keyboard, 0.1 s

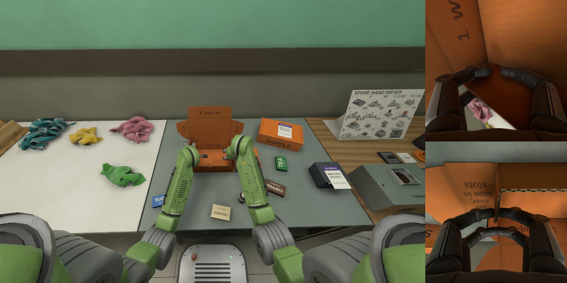R 108 647 448, -1 89 45, -100 0 -3, 0, tips 18 -8 130, 18 7 130, -18 5 130, -18 -5 129. L -132 671 484, -14 75 64, -12 63 -77, 14, tips 18 14 131, 18 -16 131, -18 -15 131, -18 15 130. Base. Head 0 50. Camera 702, 0 76 65, 100 0 0

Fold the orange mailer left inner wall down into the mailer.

R> s1 L> f1
